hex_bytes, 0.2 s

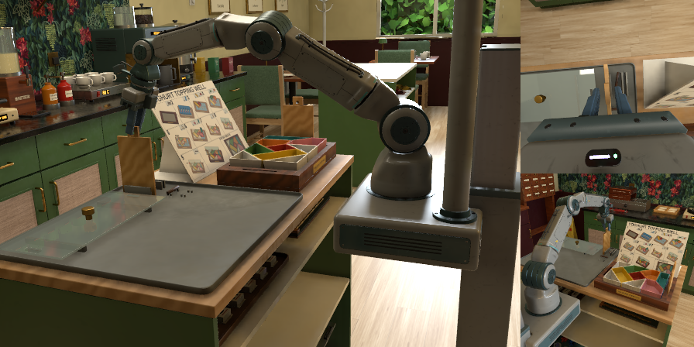R -368 295 1511, -31 94 13, 38 0 93, 27. Base. Camera 493, -1 28 96, 100 4 0

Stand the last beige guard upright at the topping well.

7EF7FF845800800800C17800800800
